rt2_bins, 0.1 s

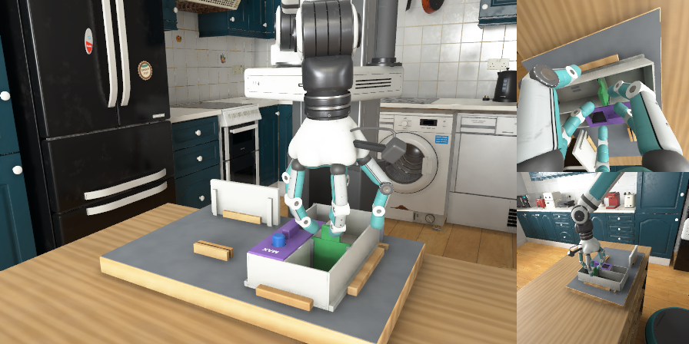R 454 447 118, -10 -3 -99, 60 -80 -3, 86, tips 0 -64 146, 25 -8 147, 15 22 147, -37 51 147, -22 -7 147. Base. Camera 884 801 327, -63 -74 -25, -76 65 -2

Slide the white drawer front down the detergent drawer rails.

0 125 113 132 128 128 128 116 128 128 128 128 128 128 128 128 128 128 128 128 128 128 128 128 128 128
